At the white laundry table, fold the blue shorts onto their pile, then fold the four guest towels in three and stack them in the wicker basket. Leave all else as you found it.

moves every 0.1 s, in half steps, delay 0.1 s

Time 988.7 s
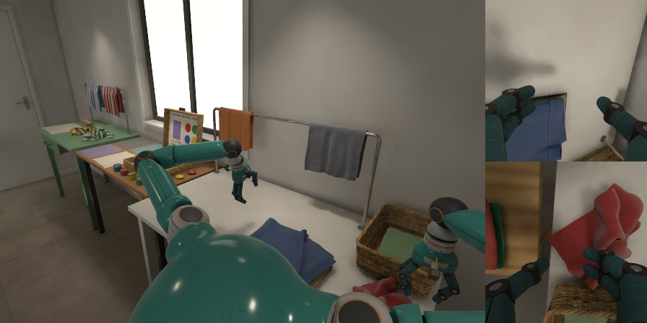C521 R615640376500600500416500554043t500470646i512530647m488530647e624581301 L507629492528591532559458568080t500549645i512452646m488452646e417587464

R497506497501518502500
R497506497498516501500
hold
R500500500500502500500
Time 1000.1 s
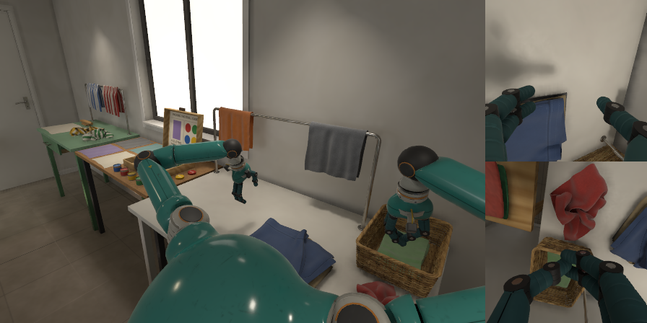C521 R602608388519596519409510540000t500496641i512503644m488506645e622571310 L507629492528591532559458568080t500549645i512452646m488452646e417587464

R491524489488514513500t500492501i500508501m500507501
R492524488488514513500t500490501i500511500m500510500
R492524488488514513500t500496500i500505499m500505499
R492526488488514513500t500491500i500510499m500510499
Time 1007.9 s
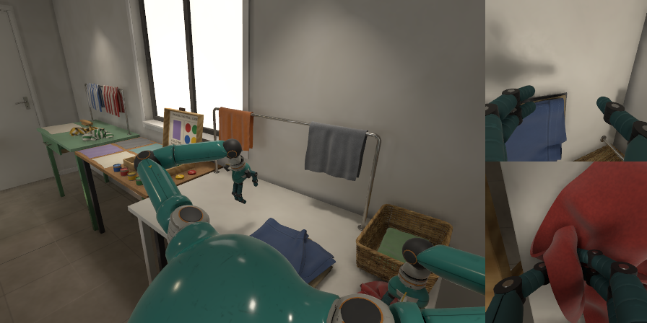C521 R607669378500600500424500566012t500485644i512516646m488514645e628588310 L507629492528591532559458568080t500549645i512452646m488452646e417587464

Rt500490501m500509501
Rt500491501i500505500m500509501
Rt500493501m500508502
Rm500508502
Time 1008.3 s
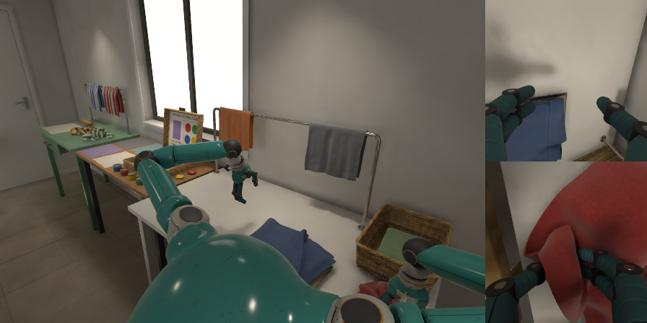C521 R607670378500600500424500566029t500476645i512523647m488521646e628588310 L507629492528591532559458568080t500549645i512452646m488452646e417587464

Rt500497501i500499500m500505502
Rt500505499i500496499m500498500
Rt500518494i500487496m500488496
R502502499t500528488i500479493m500479493
Rt500526488i500480492m500479492
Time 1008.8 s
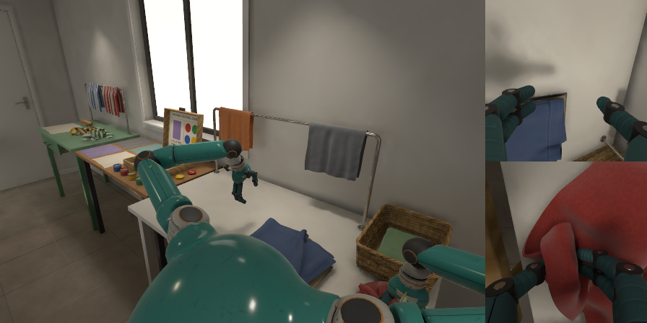C521 R607669378500600500424500566025t500478644i512520646m488521646e628588310 L507629492528591532559458568080t500549645i512452646m488452646e417587464

Rt500520490i500483493m500482493
Rt500514494i500488496m500487496
R500502500t500510496i500491497m500489497
Rt500507498i500493499m500492498
R500502500t500504500i500496500m500494499
R500502500t500501501i500498500m500497500
Rt500500501i500499500m500498500
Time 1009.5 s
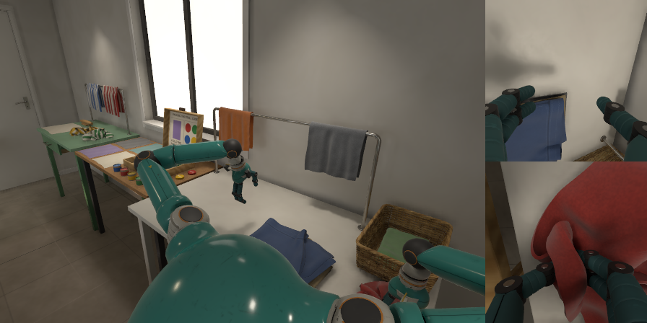C521 R607670378500600500424500565004t500490642i512510645m488512645e628588310 L507629492528591532559458568080t500549645i512452646m488452646e417587464

R500504500t500499501i500500501m500499500
Rt500502500i500497500m500496500
R500502500m500496499
Rt500511495i500490496m500489496
Rt500521489i500483492m500482492
Rt500525485i500479489m500478489
Rt500526484i500479489m500478489
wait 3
R500486500
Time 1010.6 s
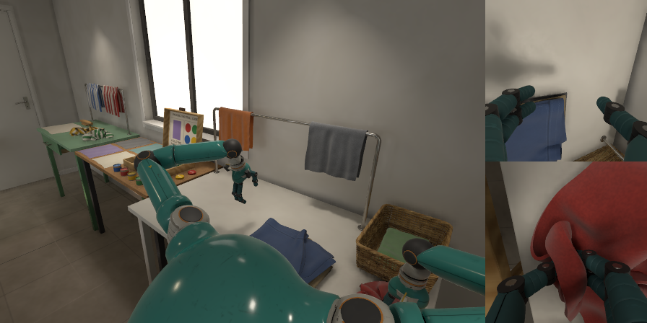C521 R607670378500600500424500565001t500491643i512508645m488511645e628588310 L507629492528591532559458568080t500549645i512452646m488452646e417587464

R498468501
R497458503
R498452501
R500448503
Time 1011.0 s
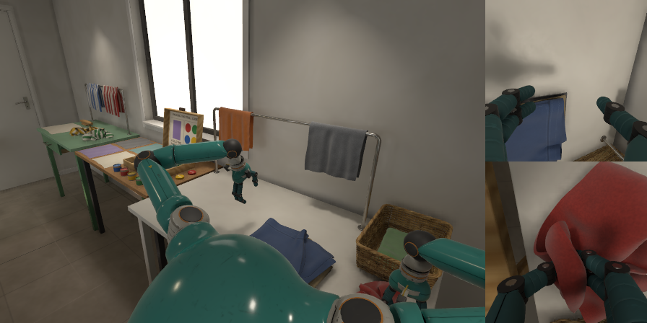C521 R607663378500600500424500565001t500491643i512508645m488511645e628587309 L507629492528591532559458568080t500549645i512452646m488452646e417587464

R498446504
R497442505500500497500
R497440505
R495438507505500496500
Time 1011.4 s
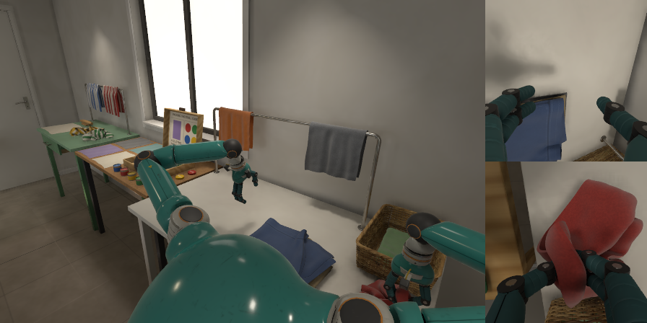C521 R606650379501600500424500565001t500491643i512508645m488511645e626584307 L507629492528591532559458568080t500549645i512452646m488452646e417587464

R495436507506500495500
R495434507508500493500e490478495
R495430510508500493500e490476498
R494428511508500493500e491478502
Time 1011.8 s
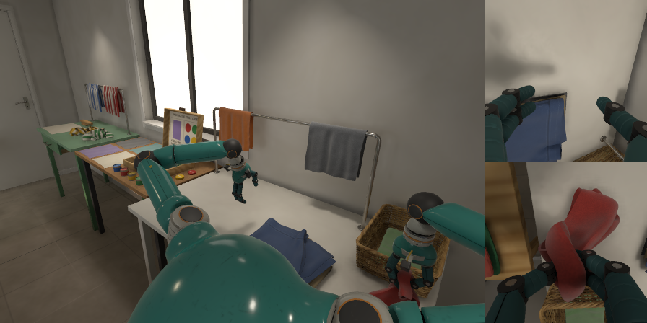C521 R605636381505600506424500565001t500491643i512508645m488511645e625580306 L507629492528591532559458568080t500549645i512452646m488452646e417587464

R492428512508500493500
R492428512508500493500
R492426515508500493500
R493424516509500492500
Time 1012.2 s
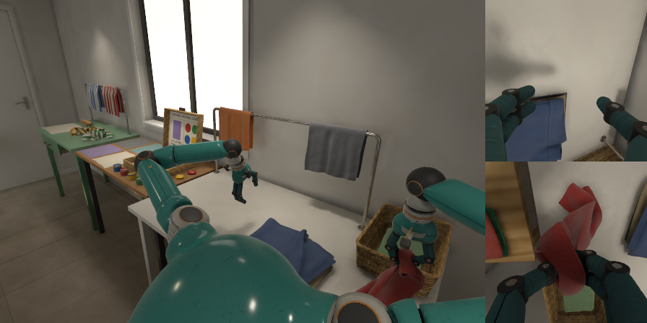C521 R604620384510599511424500565001t500491643i512508645m488511645e623575307 L507629492528591532559458568080t500549645i512452646m488452646e418587465

R492426515509500492500
R492426515509500492500m500477489
R495424515509500492500
R495426515512500490500
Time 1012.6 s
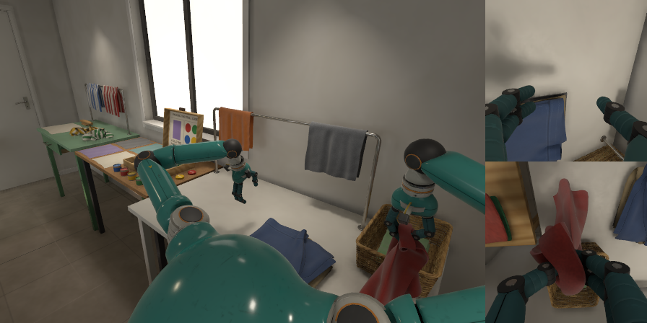C521 R602603387516597518424500565001t500491643i512508645m488511645e622570311 L507629492528591532559458568080t500549645i512452646m488452646e418587465

R495426515515500487500
R496426517517500486500
R499428517517500486500
R499428520518500484500
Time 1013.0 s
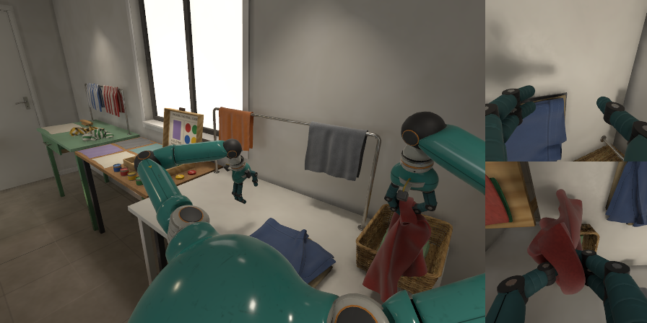C521 R602586391525592529424500565001t500491643i512508645m488511646e619565314 L507629492528591532559458568080t500549645i512452646m488452646e418587464

R499430520518500484500
R500432521517500486500
R500434521517502486500e492484528
R501438523515502487500e491484526
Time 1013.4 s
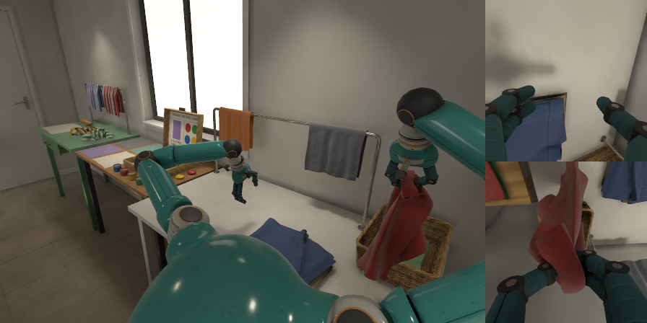C521 R602571396535585540424500565001t500491643i512508645m488511646e617561318 L507629492528591532559458568080t500549645i512452646m488452646e418587464

R502442524515500487500
R502442524514500485500
R504444526514500488500
R505448527512500490500
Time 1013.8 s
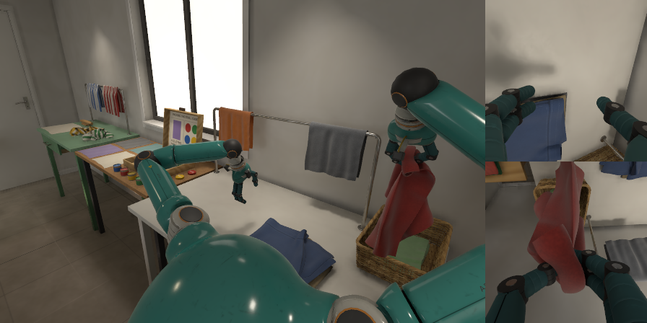C521 R603558402543576549424501565001t500491643i512508645m488511646e614557323 L507629492527591532559458568080t500549645i512452646m488452646e418587465

R506452529512500490500
R506456529512500490500
R506458529511500491500
R506460529511500491500
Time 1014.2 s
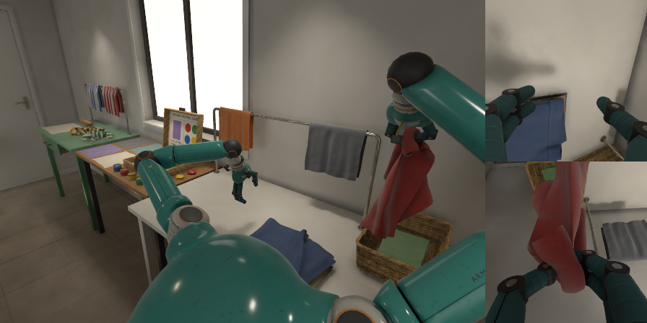C521 R604547408548568555424500565001t500491643i512508645m488511646e612553328 L507629492528591532559458568080t500549645i512452646m488452646e418587464

R509464529511500491500
R508466528509500492500e486486512
R507470526508500493500
R505472525508500493500e494496518
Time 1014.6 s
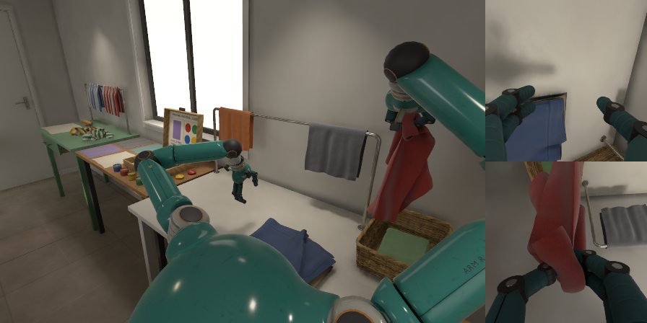C521 R606539415552562559424500565001t500491643i512508645m488511646e609551331 L507629492528591532559458568080t500549645i512452646m488452646e418587464

R507478520508500493500e500504524
R505486512e500504516
hold
hold
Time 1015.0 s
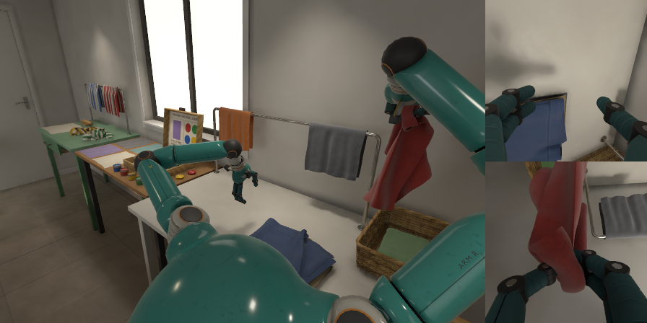C521 R607535419554558562424500565001t500491643i512508645m488511646e608550336 L507629492527591532559458568080t500549645i512452646m488452646e418587465

hold
hold
hold
hold
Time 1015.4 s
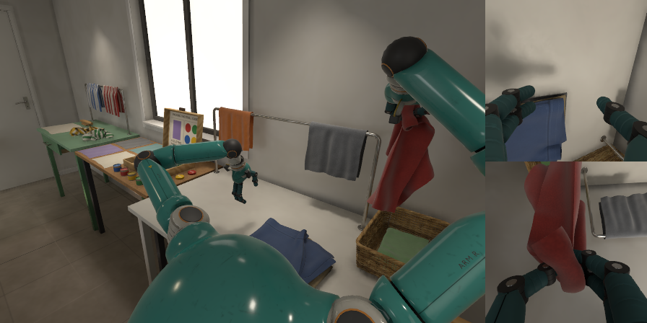C521 R607535418554557562424500565001t500491643i512508645m488511646e608550336 L507629492528591532559458568080t500549645i512452646m488452646e417587464

R500500500
hold
hold
hold
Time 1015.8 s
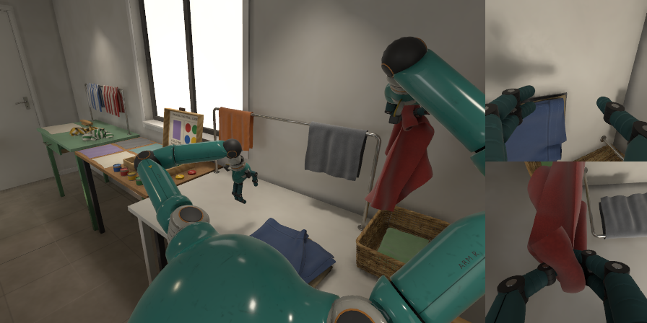C521 R607535418554557562424500565001t500491643i512508645m488511646e608550336 L507629492528591532559458568080t500549645i512452646m488452646e417587464

B499502500
B498505500
B497507500
B496509500
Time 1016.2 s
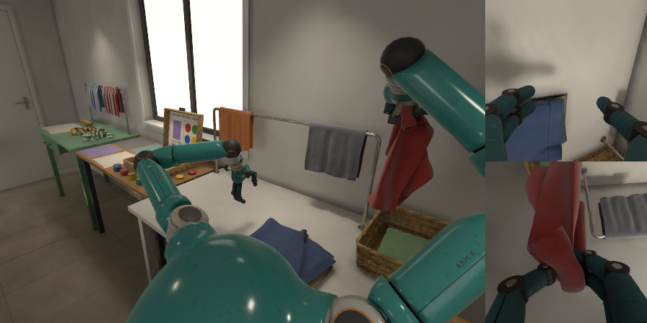C521 R606535419554557562424500565001t500491643i512508645m488511646e607550336 L505629492527591532559458568080t500549645i512452646m488452646e417587465

B494512500
B493514500
B493517500
B492519500
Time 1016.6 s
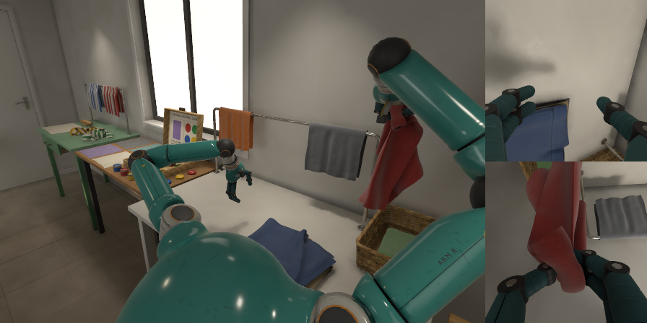C521 R600535420554557562424500565001t500491643i512508645m488511646e602550337 L499629494528591532559458568080t500549645i512452646m488452646e411587466

B491521500
B490523500
B488525500
B488526500
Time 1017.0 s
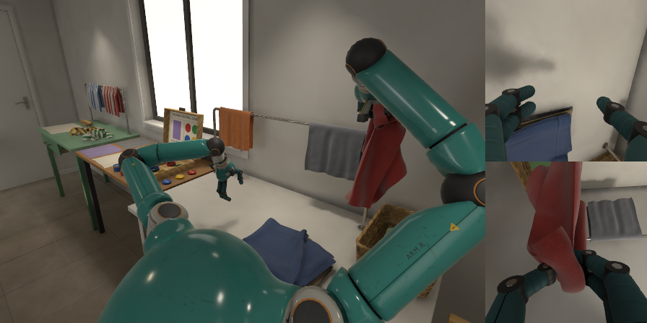C521 R590535424554557562424500565001t500491643i512508645m488511646e592550340 L489629497527591532559458568080t500549645i512452646m488452646e402587469

B487528500
B486530500
B486532500
B485533500
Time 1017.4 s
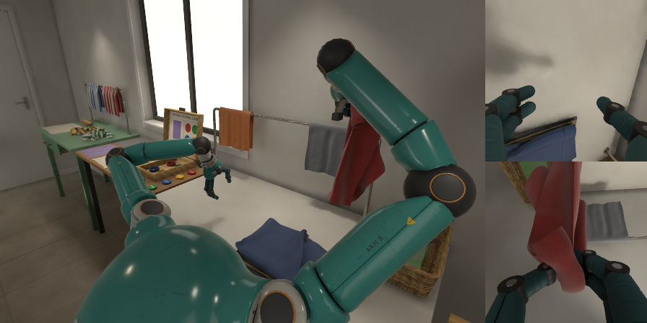C521 R576535427554557562424500565001t500491643i512508645m488511646e579550344 L476629501527591532559458568080t500549645i512452646m488452646e389587473

B485535500
B484536500
B483536500
B483537500
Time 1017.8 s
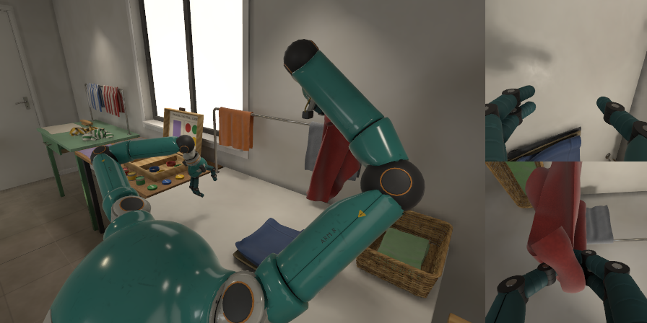C521 R560535433554557562424500565001t500491643i512508645m488511646e563550349 L460629506527591532559458568080t500549645i512452646m488452646e373587478

B483538500
B483539500
B483539500
B482539499
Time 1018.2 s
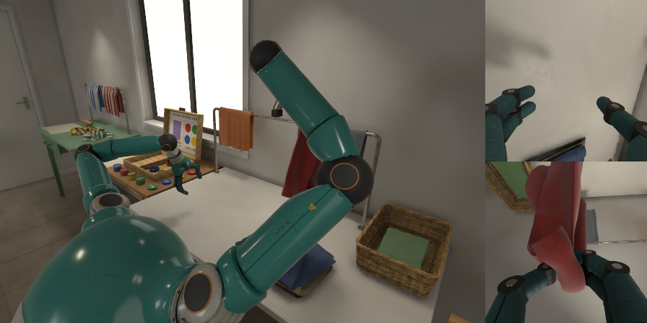C521 R542535438554557562424500565001t500491643i512508645m488511646e545550354 L442629512528591532559458568080t500549645i512452646m488452646e355587483

B482539499
B482540500
B482540500
B483539500
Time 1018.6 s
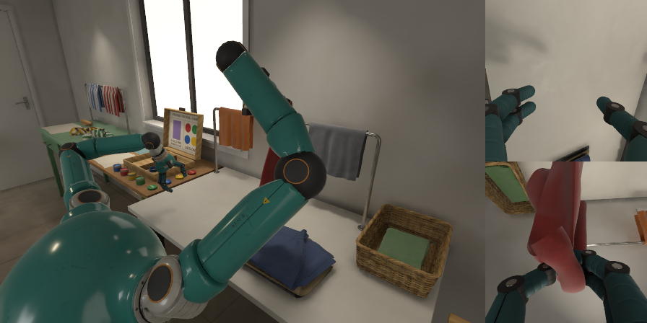C521 R524535443554557562424500565001t500491643i512508645m488511646e527550360 L424629517528591532560458568080t500549645i512452646m488452646e337587489

B483538500
B483538500
B483537500
B484536500
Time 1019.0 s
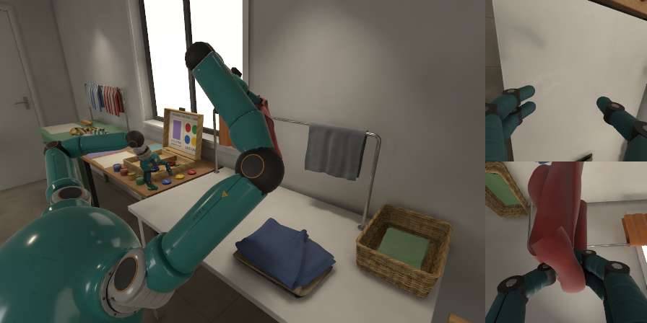C521 R506535449554557562424500565001t500491643i512508645m488511646e509550365 L406629522528591532560458568080t500549645i512452646m488452646e319587494

B484535500
B485534500
B485532500
B486531500
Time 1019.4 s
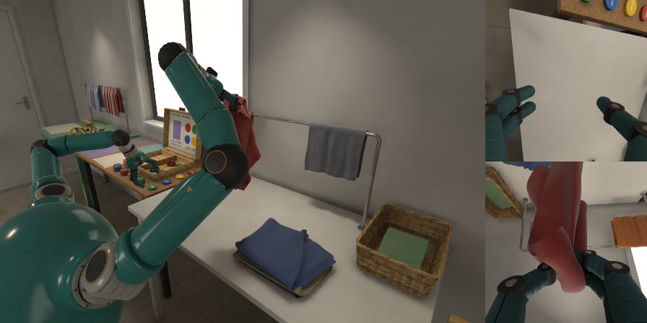C521 R490535453554557562424500565001t500491643i512508645m488511646e493550370 L390629527528591532560458568080t500549645i512452646m488452646e302587499

B487529500
B487528500
B488526500
B489524500
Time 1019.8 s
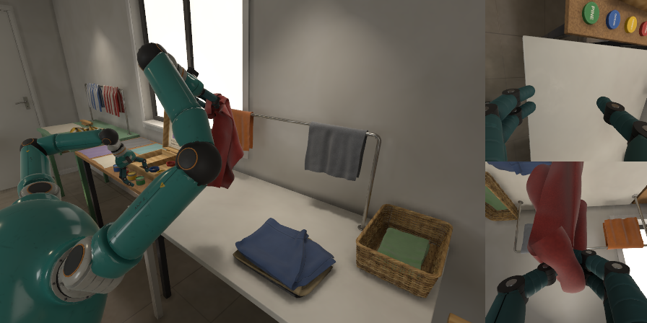C521 R476535457554557562424500565001t500491643i512508645m488511646e479550374 L376629531528591532560458568080t500549645i512452646m488452646e288587503

B490522500
B491520500
B493518500
B493515500
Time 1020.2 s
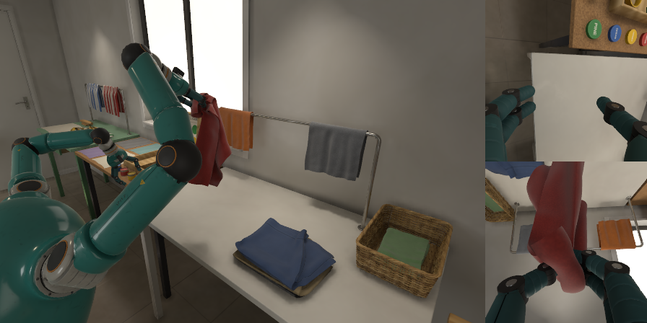C521 R466535460554557562424501565001t500491643i512508645m488511646e468550377 L366629534528591532559458568080t500549645i512452646m488452646e278587506

B494513500
B495511500
B496509500
B497506500
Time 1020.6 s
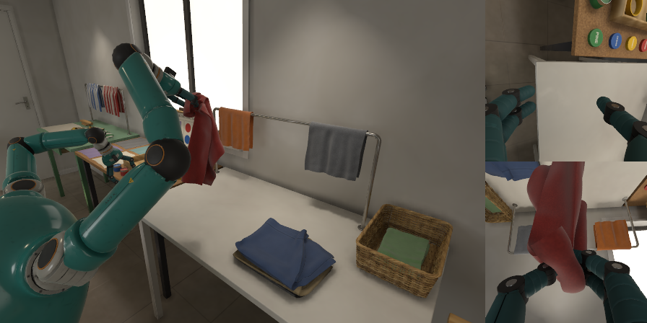C521 R461535462554557562424500565001t500491643i512508645m488511646e462550379 L360629536528591532559458568080t500549645i512452646m488452646e272587508

hold
B500501500
hold
hold
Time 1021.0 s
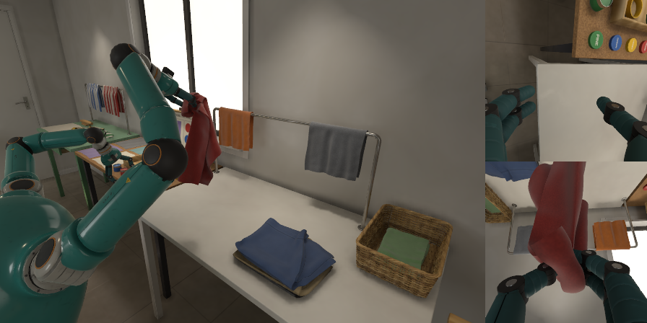C521 R460535462554557562424500565001t500491643i512508645m488511646e460550380 L359629536528591532560458568080t500549645i512452646m488452646e270587509

hold
hold
hold
hold
